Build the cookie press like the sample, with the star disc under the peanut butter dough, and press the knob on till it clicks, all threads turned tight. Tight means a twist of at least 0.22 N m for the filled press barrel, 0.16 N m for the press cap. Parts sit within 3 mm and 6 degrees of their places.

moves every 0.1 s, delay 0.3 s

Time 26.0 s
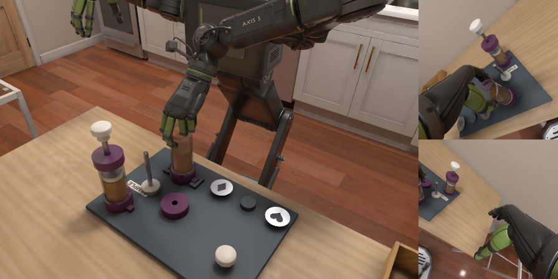C538 R430574468500600500445500417096t515488623i521606624m504606625r487607622l472604602e396555541 L483618405501600500559500581048t516485624i524422626m506421625r490460564l479460558e566540407

L501499500500530501500r500500497l500500498
L500498499499529501500
L500498499499529501500m500517495r500499497l500499498
L500498499499529501500
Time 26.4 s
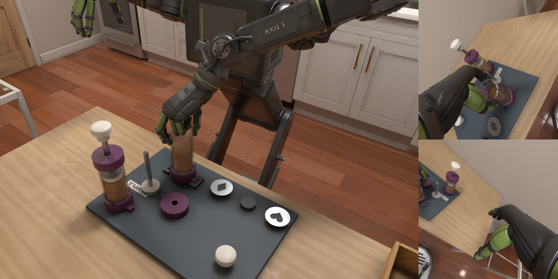C538 R430574468500600500445500417096t515488623i521606624m504606625r487607622l472604602e396555541 L484619404500600500593500536048t516485624i524422626m506422625r490460560l479460555e576539408

L501497499499530501500
L501497499499532501500r500499499l500499498
L500499499499537500500e487522490
L500499500500541500500t501472493i498515497m500514496e476506494
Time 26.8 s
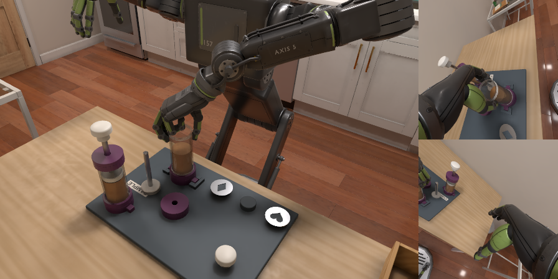C538 R430574468500600500445500417096t515488623i521606624m504606625r487607622l472604602e396555541 L484619404500600500600500493048t516485625i524422626m506422625r490459557l479459552e580548404

L500498501500529501500t500488499i499506500m500506499l500500501
L500498501500512501500t500501500i500499500m500499500r500501500
Lt500503500i500497500m500497500l500501501
Lt500504500i500495500m500495500
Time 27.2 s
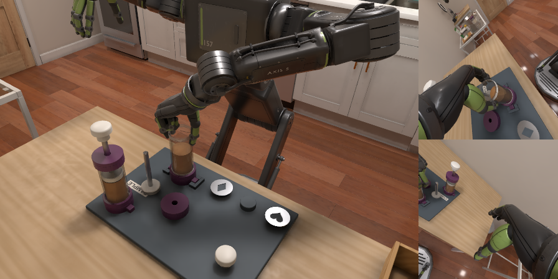C538 R430574468500600500445500417096t515488623i521606624m504606625r487607622l472604602e396555541 L484619404500600500581500442048t516485624i524422626m506422626r490459557l478458551e575556400

Lt499509499i500491499m500491499r500501502l500500502
Lt499506499i500492499r500499505l500500503
Lt499503500i500496500m500498500r500500505l501501503
Li500501500r500501504l500501502
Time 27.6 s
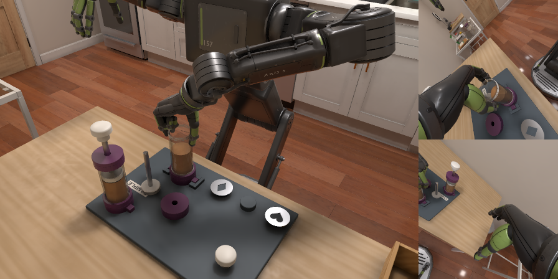C538 R430574468500600500445500417096t515488623i521606624m504606625r487607622l472604602e396555541 L484618404499600500578501438057t516489625i524417626m506417626r490460557l478459552e573557400

Lt500499500r500501503l501502503
Lt500499500
Lr500500502l501501503
hold
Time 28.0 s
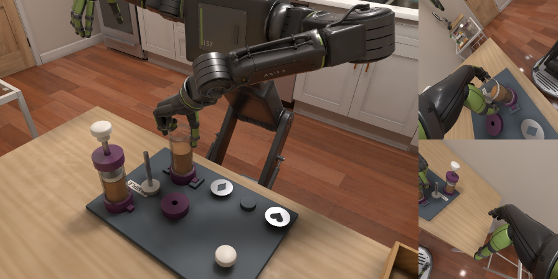C538 R430574468500600500445500417096t515488623i521606624m504606625r487607622l472604602e396555541 L484619404499600500578501438067t515494624i524412625m506413626r491460563l478460556e573557400

L501499501500499500500r499499501
L501500501500485500500r499499501l500499501
L501500501500468500500
L502499502500460500500e511463516
L502499502500460500500
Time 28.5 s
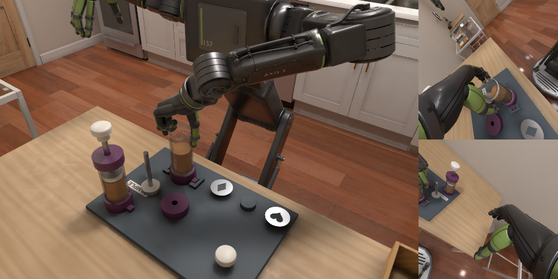C538 R430574468500600500445500417096t515488623i521606624m504606625r487607622l472604602e396555541 L484619404500600500581501441065t515493624i524413625m506413626r490460565l479462559e573557400

L501499502500466500500
L500499502501474500500e482459524
L501499501501479499500e488477515
L501500502501481499500e495492506
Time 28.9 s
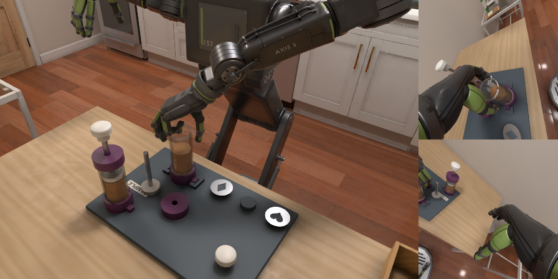C538 R430574468500600500445500417096t515488623i521606624m504606625r487607622l472604602e396555541 L484619404500600499600500494065t515493624i524413625m506413626r490460566l479461560e577542407

L502500502500481500500e498498501
L502499501500478500500e498502498
L500499501500474500500e497508493
L499500501500471500500t500495500i500506500m500505500e495514489
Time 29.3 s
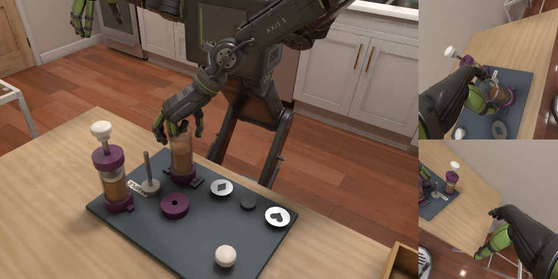C538 R430574468500600500445500417096t515488623i521606624m504606625r487607622l472604602e396555541 L484619404501600500597500526065t515493624i524413625m506413626r490460566l479461560e572530414

L499499500500466500500e489517487
L500498500500462500500t500495500i500506500m500505500e482523484
L500498501500474500500t500495500i500505500m500505500e486519488
L501499500500490500500i500505500m500505500
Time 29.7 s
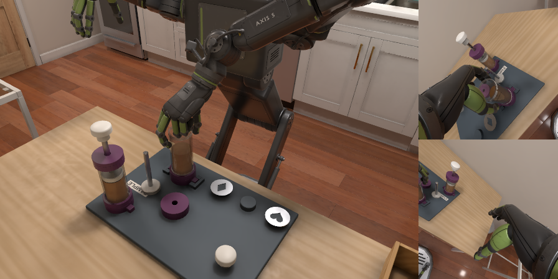C538 R430574468500600500445500417096t515488623i521606624m504606625r487607622l472604602e396555541 L484619404500600500578500563060t515491624i524416625m506416626r490460566l479461560e571533411

Lt500501500i500505500m500506500
Lt501490500i499504500m500504499r500500499l500500499
Lt502477496i498508499m500509497r500500497l500500497
Lt503466492i498513497m500513495
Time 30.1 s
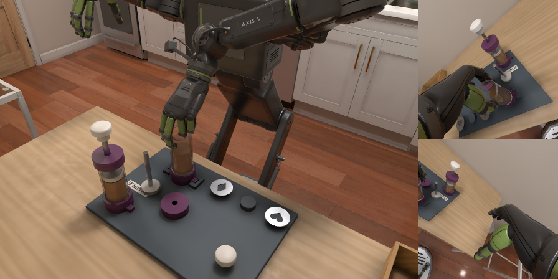C538 R430574468500600500445500417096t515488623i521606624m504606625r487607622l472604602e396555541 L483618404500600500555500584051t515488624i524422625m506421626r490460566l479461560e566540406

L501500501i498515497m500515495r500500497l501499497
L501500500t502468492i498518497m500518495r500500497
Ll501499498
Lr500500497l500500498
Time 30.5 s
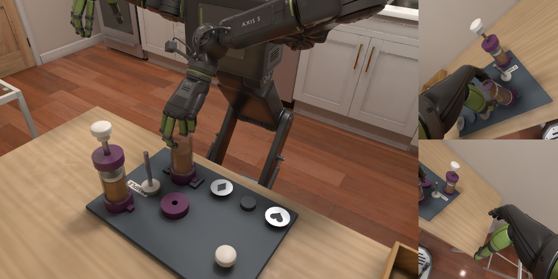C538 R430574468500600500445500417096t515488623i521606624m504606625r487607622l472604602e396555541 L483619404500600500555500584048t516485624i524422625m506421625r490460563l478461557e566540406

hold
Lm500517496r500499497l500500498
L502500501500510500500
L502500501500532500500t501468492r500499498l500499498
L503500501500544501500e530500503
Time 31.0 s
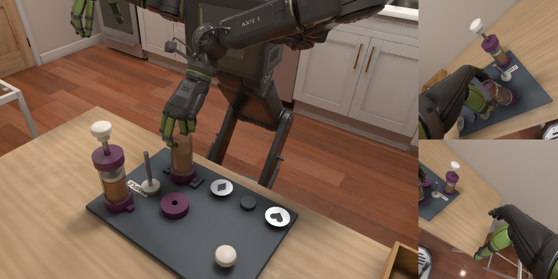C538 R430574468500600500445500417096t515488623i521606624m504606625r487607622l472604602e396555541 L483619404500600500555500584048t516485624i524422625m506422625r490460559l479460554e566540406

L504500501500539501500e519491508
L503500500499532501500m500517495r500499499l500499499
L501499499499530501500
L500499499500529501500
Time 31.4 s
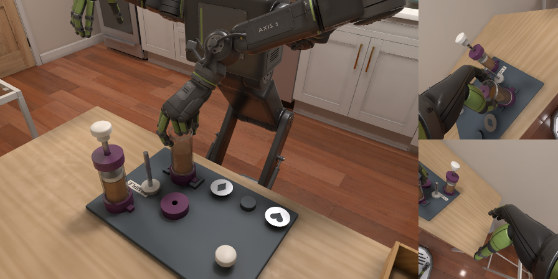C538 R430574468500600500445500416096t515488623i521606624m504606625r487607622l472604602e396555541 L484619404500600500587500550048t515485624i524422625m506422626r490459557l478459552e574541407

L501499498500529501500
L501498498500529501500
L501498499499530501500
L501499499499535501500e491526489
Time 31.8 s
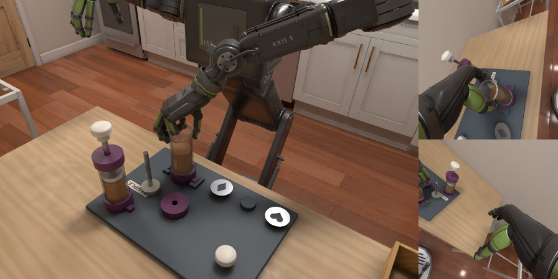C538 R430574468500600500445500417096t515488623i521606624m504606625r487607622l472604602e396555541 L484619404500600500600500507048t515485624i524422625m506422625r490458556l478458551e579544406

L500500499499541500500e479512492
L500499500500533501500t500483497i499509499m500509498e476500496
L500499500500516501500t500501500i500501500m500501500
Lt500502500i500498500m500498500
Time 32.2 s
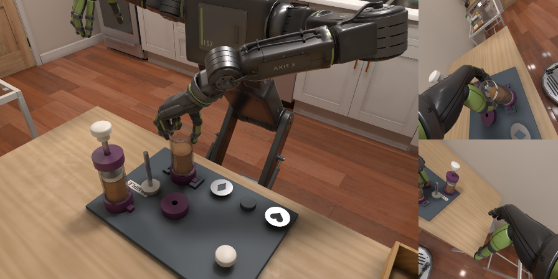C538 R430574468500600500445500417096t515488623i521606624m504606625r487607622l472604602e396555541 L484619404500600500591500458048t515485624i524422625m506422625r490458556l478458551e579556401

Lt500503500i500496500m500496500
Lt500509500i500490500m500490500r500501502l500501501
Lt500508500i499490500r500503503l501502505
Lt500504500m500496500r500501506l500501503
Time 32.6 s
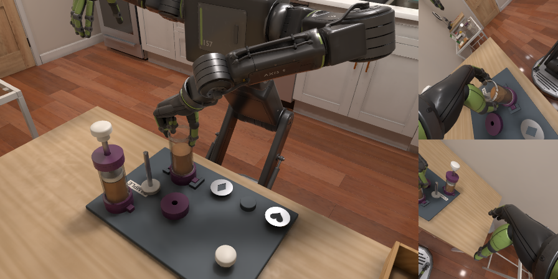C538 R430574468500600500445500417096t515488623i521606624m504606625r487607622l472604602e396555541 L484619404499600500579501438053t516488625i524420625m506420626r490458556l478458551e573556400

Lt500499500i499500500m500501500r500500504l501501505
Li500503500r500501503l501501504
Lr500500502
Lr500500502l500500502
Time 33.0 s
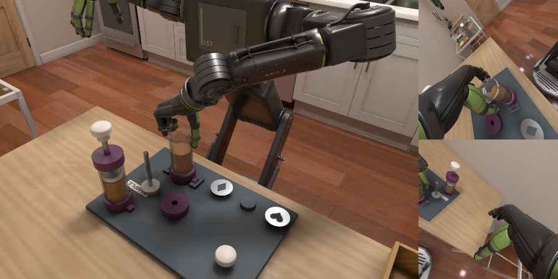C538 R430574468500600500445500417096t515488623i521606624m504606625r487607622l472604602e396555541 L484619404499600500579501438069t515495625i523410626m506412626r490460561l478460555e573556400

Lr500500502
Lr500500502l500500501
L501499501500490500500r500500502
L501500501500471499500
L502499502500461500500
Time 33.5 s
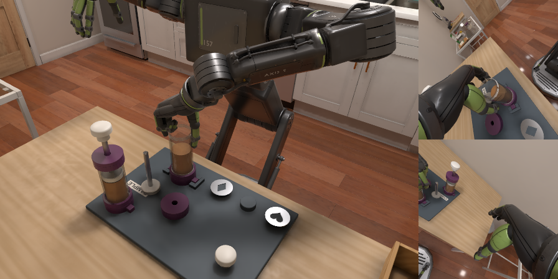C538 R430574468500600500445500417096t515488623i521606624m504606625r487607622l472604602e396555541 L484619404499600500579501438065t515493625i523413626m506413626r490460565l478460559e573556400

L502498503500467501500
L501499502501476500500
L500500501501480499500
L500500501500480500500
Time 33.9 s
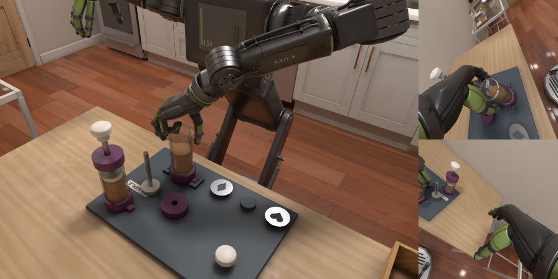C538 R430574468500600500445500417096t515488623i521606624m504606625r487607622l472604602e396555541 L484619404499600499597500476065t515493625i523413626m506413626r490460566l479461559e577549403

L501499501500480500500e484468519
L502499502500481499500e491484511
L502500503501481499500e497496503
L502500502501480500500e498501499
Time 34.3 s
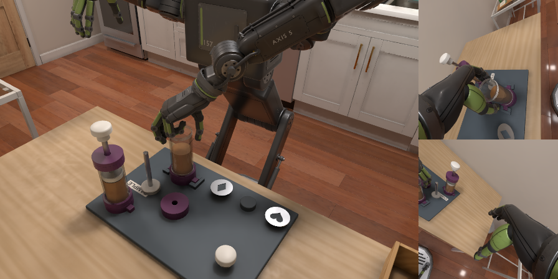C538 R430574468500600500445500417096t515488623i521606624m504606625r487607622l472604602e396555541 L484619404500600500600500508065t515493625i523413626m506413626r490460566l479461559e574535411

L501499501500480500500e498503497
L500499500500480500500e498506495
L500500501500476500500t500496500i500504500m501505500e496511492
L500500501500466499500e489518487
